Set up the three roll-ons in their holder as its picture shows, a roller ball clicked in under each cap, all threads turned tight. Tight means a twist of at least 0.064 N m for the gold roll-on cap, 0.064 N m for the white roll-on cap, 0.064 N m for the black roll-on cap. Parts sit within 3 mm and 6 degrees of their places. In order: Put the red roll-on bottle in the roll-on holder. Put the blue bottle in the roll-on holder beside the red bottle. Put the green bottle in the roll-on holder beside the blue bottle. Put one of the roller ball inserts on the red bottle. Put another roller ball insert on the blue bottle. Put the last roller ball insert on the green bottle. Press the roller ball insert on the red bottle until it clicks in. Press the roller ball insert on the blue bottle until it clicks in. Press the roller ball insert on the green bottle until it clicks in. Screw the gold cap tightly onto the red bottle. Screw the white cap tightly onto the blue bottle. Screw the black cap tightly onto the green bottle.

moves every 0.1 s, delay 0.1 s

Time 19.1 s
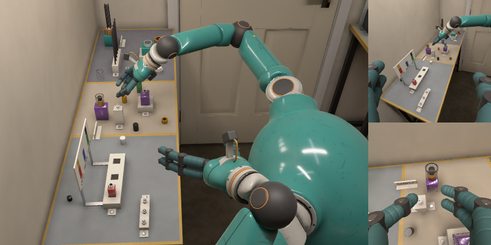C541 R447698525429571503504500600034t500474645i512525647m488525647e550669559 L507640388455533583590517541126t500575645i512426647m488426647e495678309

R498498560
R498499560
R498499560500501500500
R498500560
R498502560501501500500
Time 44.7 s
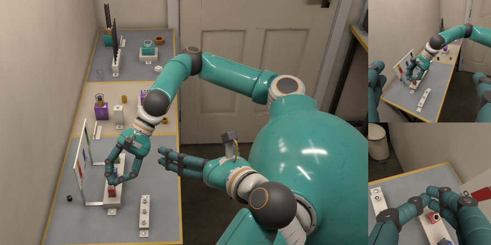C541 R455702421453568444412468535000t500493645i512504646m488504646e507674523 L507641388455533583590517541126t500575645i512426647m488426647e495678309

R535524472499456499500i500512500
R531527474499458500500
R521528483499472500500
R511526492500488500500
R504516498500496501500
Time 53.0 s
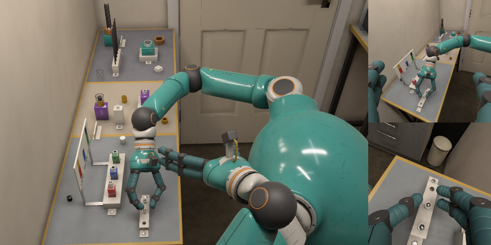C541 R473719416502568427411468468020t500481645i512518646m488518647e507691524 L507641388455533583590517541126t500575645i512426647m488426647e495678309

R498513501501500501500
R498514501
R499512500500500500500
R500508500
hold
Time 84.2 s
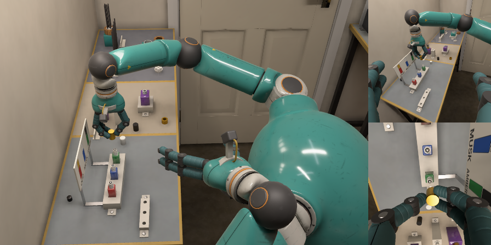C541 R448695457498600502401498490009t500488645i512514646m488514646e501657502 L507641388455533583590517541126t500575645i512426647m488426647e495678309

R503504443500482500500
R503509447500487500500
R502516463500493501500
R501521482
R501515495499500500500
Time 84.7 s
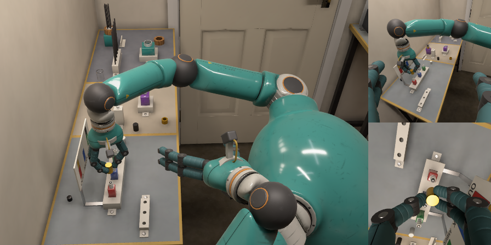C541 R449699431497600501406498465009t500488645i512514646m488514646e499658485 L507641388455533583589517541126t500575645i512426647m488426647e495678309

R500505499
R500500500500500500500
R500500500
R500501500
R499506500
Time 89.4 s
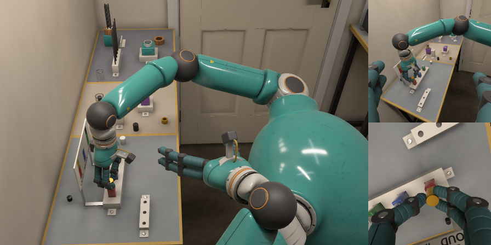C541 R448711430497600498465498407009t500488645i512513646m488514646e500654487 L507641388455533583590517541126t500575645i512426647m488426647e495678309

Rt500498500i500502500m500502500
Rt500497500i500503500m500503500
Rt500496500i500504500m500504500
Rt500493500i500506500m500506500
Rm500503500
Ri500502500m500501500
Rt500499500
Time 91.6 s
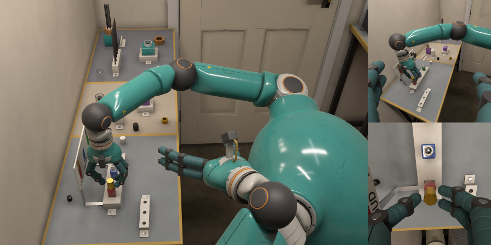C541 R448710430500600500599500512024t500479646i512520646m488520646e498660483 L507641388455533583590517541126t500575645i512426647m488426647e495678309

R500500499500450499500
R501500500500450500500
R501500500499450500500
R501500500499450499500
R500500500500450499500
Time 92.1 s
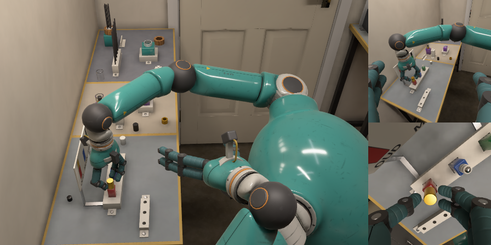C541 R448710429500600500548500588024t500479646i512520646m488520646e498662484 L507641388455533583590517541126t500575645i512426647m488426647e495678309

R500500499500450500500
R501500499500449500500
R501500500500449499500
R501500501500450499500
R500500501500450499500
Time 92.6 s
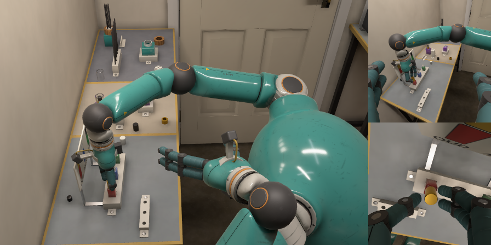C541 R448710429500600501448500586024t500479646i512520646m488520646e497663484 L507641388455533583590517541126t500575645i512426647m488426647e495678309

R500500501499450500500
R501500500499450500500
R500500500500450499500
R500500500500450499500
R500501501500450499500
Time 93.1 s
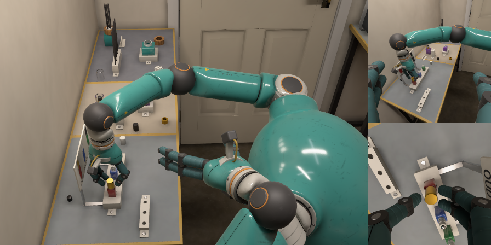C541 R448710430500600500402500518024t500479646i512520646m488520646e497664484 L507641388455533583590517541126t500575645i512426647m488426647e495678309

R500500501500451500500
R500500500500458500500
R500500500500468500500
R500500500500482499500
hold
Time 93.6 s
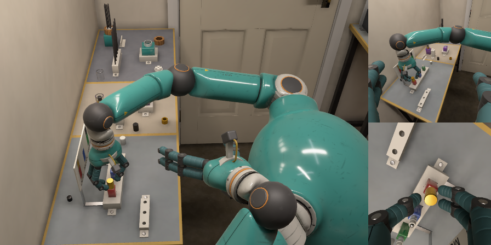C541 R448711430500600500420500440024t500479646i512520646m488520646e497665484 L507641388455533583590517541126t500575645i512426647m488426647e495678309

R500500500500499500500
hold
Rt500505500i500497500m500496500
Ri500496500
Rt500505500m500496500
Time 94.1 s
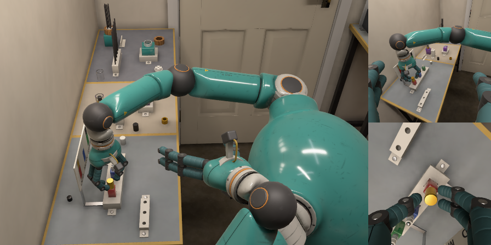C541 R448710430500600500423500436021t500481646i512519646m488519646e497665484 L507641388455533583590517541126t500575645i512426647m488426647e495678309

Rt500505500i500496500m500495500
Rt500505500i500496500
Rt500505500m500495500
Rt500500499i500496501m500501500
Rt500504498i500499499m500497499
Rt500509496i500495498m500493497
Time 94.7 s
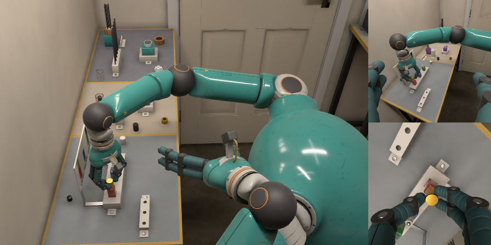C541 R448710430500600500423500436012t500485646i512514647m488515647e497665484 L507641388455533583590517541126t500575645i512426647m488426647e495678309

Rt500514494i500492496m500489496
Rt500514494
Ri500491497m500489496
Rt500512495
hold
R500500500500502500500
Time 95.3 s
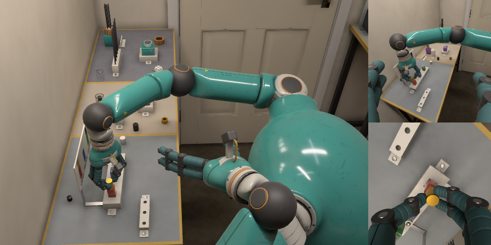C541 R448711430500600500423500436009t500488645i512514646m488515647e497665484 L507641388455533583590517541126t500575645i512426647m488426647e495678309

R500500500500513500500
R500500500500527500500
R500500499500539501500
R500500499500548501500
R500500499500551500500
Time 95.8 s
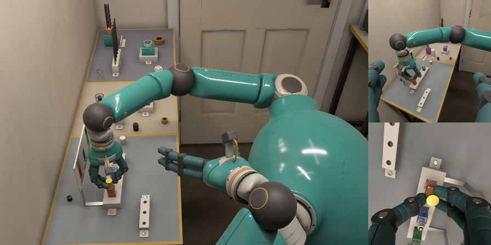C541 R448711430500600500401500487009t500488645i512513646m488515647e497665484 L507641388455533583590517541126t500575645i512426647m488426647e495678309

R500500499500552500500
R500500499500552501500
R500500500500553501500
R500500500500553500500
R499500499500553500500
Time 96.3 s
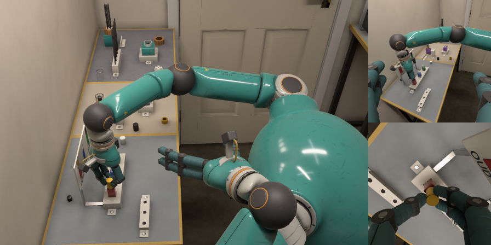C541 R448711429500600500427500569009t500488645i512513646m488515647e497664484 L507641388455533583590517541126t500575645i512426647m488426647e495678309

R499500499500552500500e501493499
R499500500500552501500
R499500501500552501500
R499500500500553500500
R499500500500553500500
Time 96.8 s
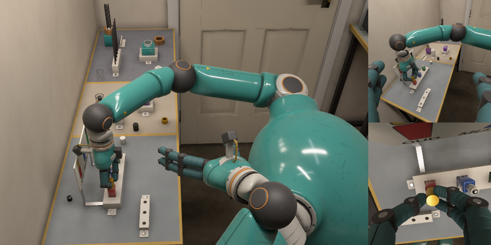C541 R448711429499600500517500599009t500488645i512513646m488515647e498662484 L507641388455533583590517541126t500575645i512426647m488426647e495678309

R499500500500552500500
R500500501500552501500
R500500501500553501500
R499500501500552500500
R499500501500552500500
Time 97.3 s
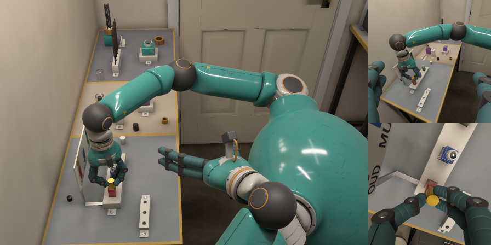C541 R447711429499600500592501540009t500488645i512513646m488515647e498660484 L507641388455533583590517541126t500575645i512426647m488426647e495678309

R500500501500553500500
R500500501501553501500
R500500501501552501500t500511496m500488496
R501500501500552500500
R501500501499552500500t500509496i500494497m500490496
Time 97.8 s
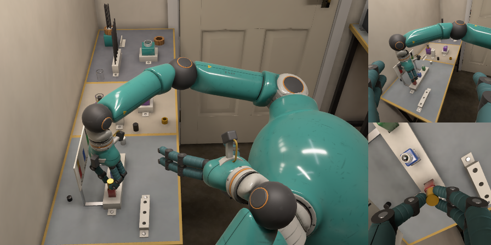C541 R447711430499600501584501445009t500488645i512513646m488515646e498659483 L507641388455533583590517541126t500575645i512426647m488426647e495678309

R500500500500551501500t500508497i500495498
R500500500500544501500t500510496
R501500499500534500500m500488496
R500500500500519500500t500509496i500499500
R500500500500507500500t500510496m500486495
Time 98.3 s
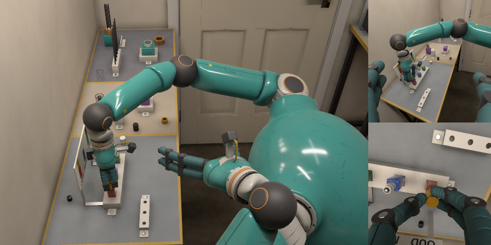C541 R448711430500600500520500402008t500488645i512509645m488516647e499657484 L507641388455533583590517541126t500575645i512426647m488426647e495678309

Rt500512495i500499499m500485494
hold
Rt500509496m500488495
Rt500503499i500499500m500496499
Rt500499500i500501500m500501500
Rt500497500i500503500m500502500
Rt500496500i500504501m500503500
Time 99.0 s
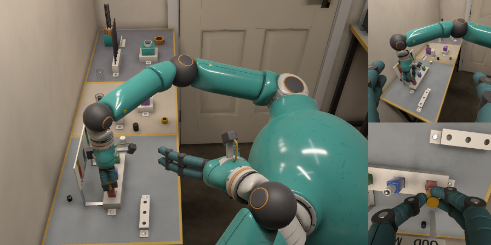C541 R448711430500600500518500402009t500487646i512509645m488518647e499657484 L507641388455533583590517541126t500575645i512426647m488426647e495678309

Rt500496500i500505501m500504500
Rt500492500i500509502m500506500
Ri500508501m500502499
Ri500507501
hold
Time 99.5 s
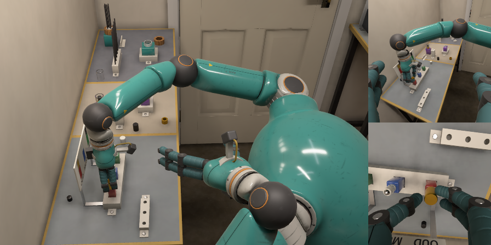C541 R448711430500600500518500402024t500479646i512517646m488523647e499657484 L507641388455533583590517541126t500575645i512426647m488426647e495678309

Rm500499500
hold
hold
R500485501500499500500
R500472506500496500500
R500473521500481500500
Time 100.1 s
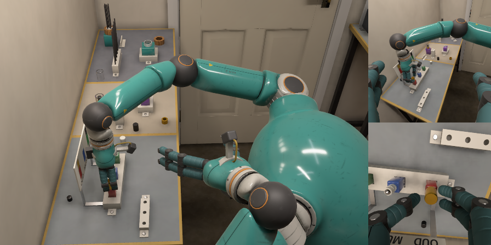C541 R448709430500600500519500402027t500477646i512521646m488522647e499656484 L507641388455533583590517541126t500575645i512426647m488426647e495678309

R500484536500465499500
R499494541500456499500
R500499539500452499500
R500502537500451500500
R500504536500451500500
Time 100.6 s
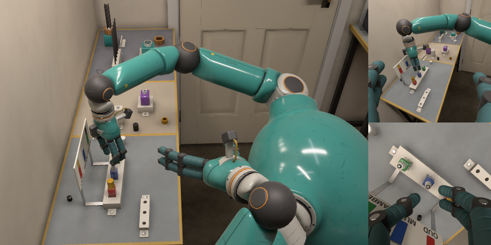C541 R448701447500600500574500432027t500477646i512521646m488522647e501653498 L507641388455533583590517541126t500575645i512426647m488426647e495678309

R500504537500451499500
R500504537500451499500
R501504537500451499500
R500505536500451500500
R500507536500451500500
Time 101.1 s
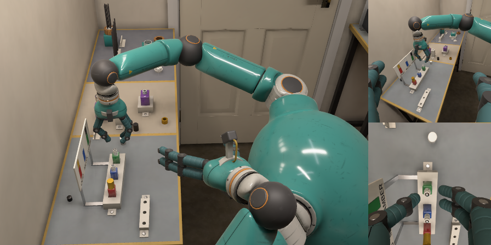C541 R448703468500600500598500518027t500477646i512521646m488522647e505658514 L507641388455533583590517541126t500575645i512426647m488426647e495678309

R500510536500451499500
R500516535500452499500e511508522
R501522532500457500500
R501526521500472500500
R500527510500487500500
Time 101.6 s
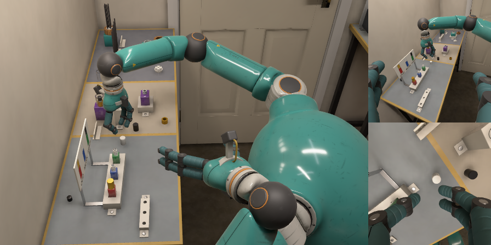C541 R448710487500600500548500587027t500477646i512521646m488522647e511663527 L507641388455533583590517541126t500575645i512426647m488426647e495678309

R499518503500496500500
hold
hold
hold
R500508499
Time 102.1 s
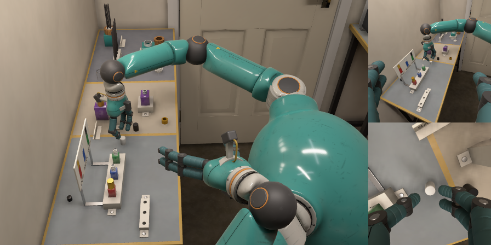C541 R448718490500600500538500593027t500477646i512521646m488522647e511667529 L507641388455533583590517541126t500575645i512426647m488426647e495678309

R500516499
R500519500
R500516500
R500509500
R500503500
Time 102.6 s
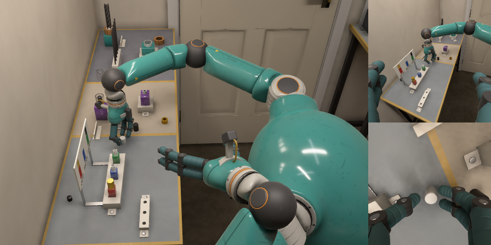C541 R448725489500600500538500593027t500477646i512521646m488522647e511670529 L507641388455533583590517541126t500575645i512426647m488426647e495678309

hold
hold
R500500501t500504500i500497500m500496500
Rt500505500i500496500m500495500
Rt500505500i500496500m500495500
Rt500505500i500496500m500495500
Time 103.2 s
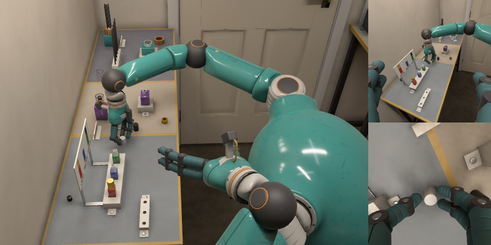C541 R448726490500600500538500592019t500482646i512518646m488518647e511670530 L507641388455533583590517541126t500575645i512426647m488426647e495678309

Rt500505500i500496500m500495500
Rt500505500i500496500m500495500
Rt500505500i500496500m500495500
Rt500500499i500495500m500500499
Rt500505498i500497499m500496498
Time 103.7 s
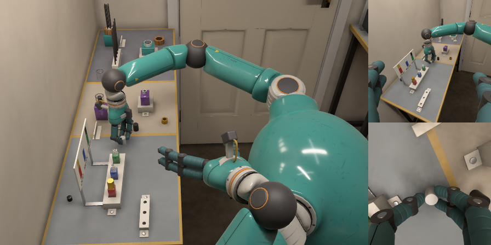C541 R448726490500600500538500592012t500485646i512514647m488514647e511670530 L507641388455533583590517541126t500575645i512426647m488426647e495678309

Rt500510495i500494497m500492496
R500498500500499500500m500492497
R500485500500496500500m500493498
R500470500500490500500t500509497
R500461498500475500500i500494498
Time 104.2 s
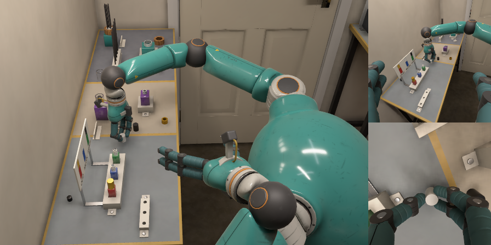C541 R448721490500600500534500594010t500487645i512514646m488513646e511669529 L507641388455533583590517541126t500575645i512426647m488426647e495678309

R500458495500460499500
R499459489500453499500
R499463483500451499500t500510496i500493497m500492497
R500470475500451500500t500511495i500492497m500491496
R500477468500451500500t500512494i500491496m500490496
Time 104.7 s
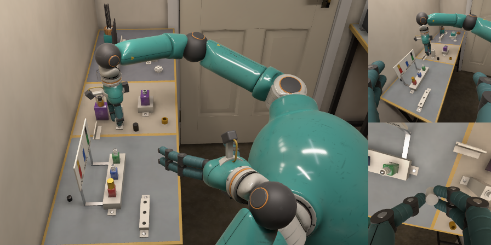C541 R448699482500600500449500586010t500487645i512514646m488513646e508659522 L507641388455533583590517541126t500575645i512426647m488426647e495678309

R500485463500451500500t500512495e491484474
R500492460500451500500e492484473
R500497459500452500500
R500501458500452499500
R500504457500453499500
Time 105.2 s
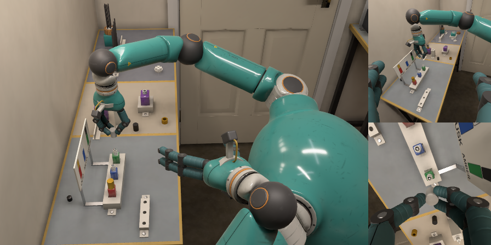C541 R448694463499600501402499521009t500487645i512514646m488513646e504654510 L507641388455533583590517541126t500575645i512426647m488426647e495678309

R500508458499457500500
R501516470499472501500
R501522484500488500500
R500515494500497500500
R499505498
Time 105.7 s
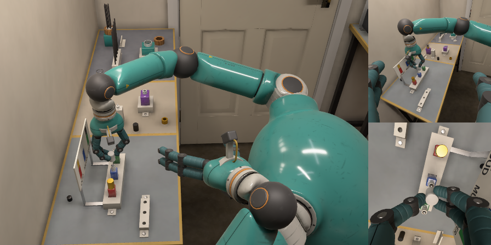C541 R448702447500600501405500468009t500487645i512514646m488513646e500659498 L507641388455533583590517541126t500575645i512426647m488426647e495678309

hold
hold
R501506501499500500500
R502513501498500500500
R501513501
R500509500
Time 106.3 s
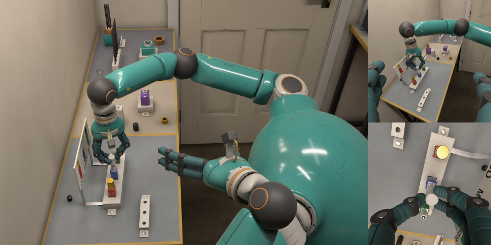C541 R449705447499600499405499468009t500487645i512514646m488513646e500661500 L507641388455533583590517541126t500575645i512426647m488426647e495678309

R500508500
R500508500500502500500
R500507500500513500500
R500504499500526501500
R500505499500538501500
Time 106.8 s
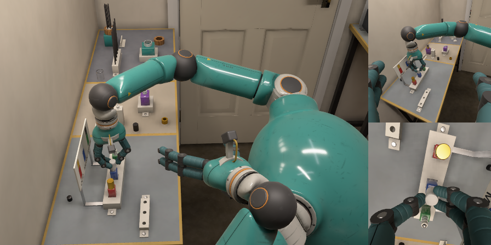C541 R449709447499600499403498476009t500487645i512513645m488513646e499663501 L507641388455533583590517541126t500575645i512426647m488426647e495678309

R500503499500546500500
R500501498500550500500
R500501498501551500500
R499501499501551500500
R499501499500551501500e500495497
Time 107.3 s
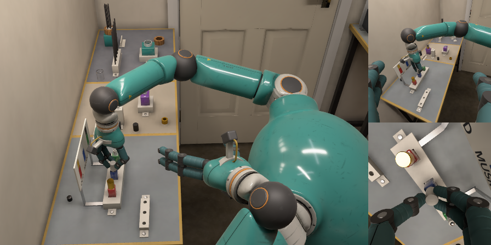C541 R448710446498600501424498565009t500487645i512513645m488513646e499662499 L507641388455533583590517541126t500575645i512426647m488426647e495678309

R499501499500551501500
R499501500500551500500
R499501500501551500500
R499501500501551500500
R499501500500551500500
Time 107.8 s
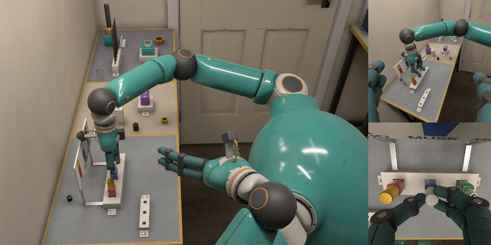C541 R448711445499600502509498600009t500487645i512513645m488513646e499660497 L507641388455533583590517541126t500575645i512426647m488426647e495678309

R498501501500551501500e501493497
R498501501501551501500
R499500501501551500500
R499500501500551500500
R499501502500551501500
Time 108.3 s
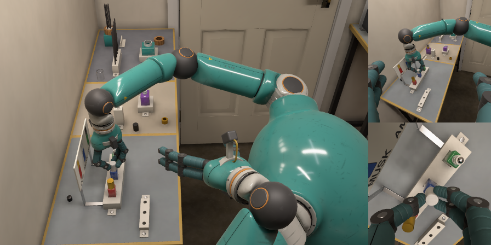C541 R447711446501600502587498549009t500487645i512513645m488513646e500658496 L507641388455533583589517541126t500575645i512426647m488426647e495678309

R500501502500551500500
R500501502500551500500
R500501502501551500500
R500501502501551500500
R501501501500551500500
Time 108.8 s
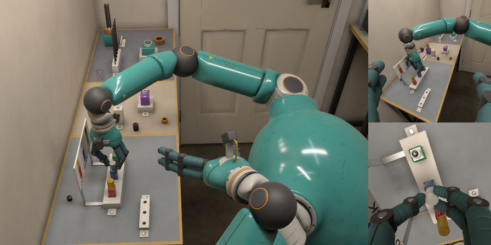C541 R447711446502600500590498457009t500487645i512513645m488513646e500656496 L507641388455533583590517541126t500575645i512426647m488426647e495678309

R501501501500551501500
R501501501501551501500
R501500502500551500500
R502501501500551500500e504491503
R502501501500550500500
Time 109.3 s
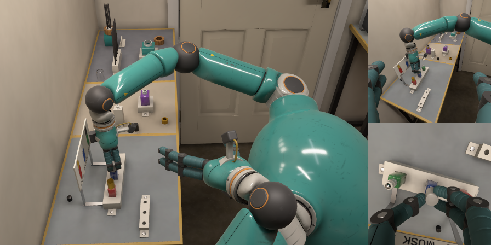C541 R447711447501600499525498403009t500487645i512513645m488513646e501654498 L507641388455533583590517541126t500575645i512426647m488426647e495678309

R501500500500542500500
R501501500500533500500
R500501500500519500500
hold
hold
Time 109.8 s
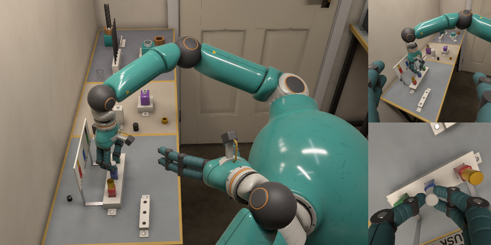C541 R448711447500600498458498409009t500487645i512513645m488513646e503650498 L507641388455533583590517541126t500575645i512426647m488426647e495678309

hold
Rt500506498i500495499m500495499
Rt500501500i500499500m500499500
Rt500498500i500501500m500501500
Rt500497500i500503500m500503500
Rt500496500i500504500m500504500
Rt500494500i500506500m500505500
Rm500505500
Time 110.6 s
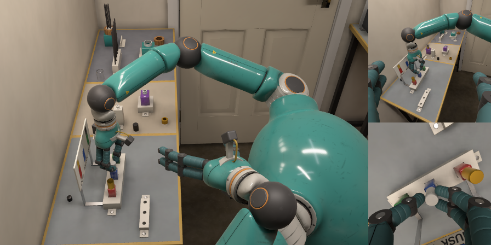C541 R448711447500600498458498409015t500484645i512516646m488516646e503650498 L507641388455533583590517541126t500575645i512426647m488426647e495678309

Rm500503500
Ri500501501
Ri500499501
R500499499501493500500
R500498498502481500500i500499500
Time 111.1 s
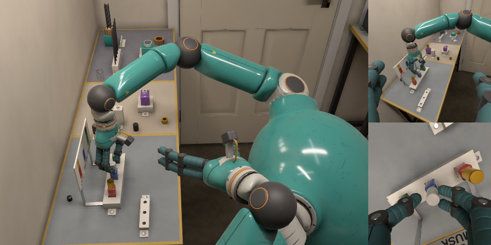C541 R448711447500600498459498409024t500479645i512521647m488520646e503650498 L507641388455533583590517541126t500575645i512426647m488426647e495678309

R500498498502469501500
R499500499501458500500
R499500500500452499500
R499501500499451499500
R499500500499450500500
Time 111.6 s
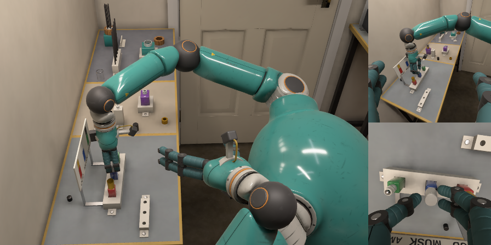C541 R448710446500600500528500404024t500479645i512520647m488520646e502652497 L507641388455533583590517541126t500575645i512426647m488426647e495678309

R500500500500450500500
R500500500500450500500
R500500499500450499500
R499500499500450499500
R500500499499450500500
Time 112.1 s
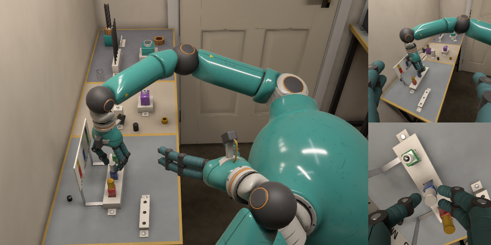C541 R447710446500600500594500467024t500479645i512520647m488520646e501656498 L507641388455533583590517541126t500575645i512426647m488426647e495678309

R500500499499450500500
R500500499500451500500
R500501499500450500500
R501501499500450499500
R501500500500450499500
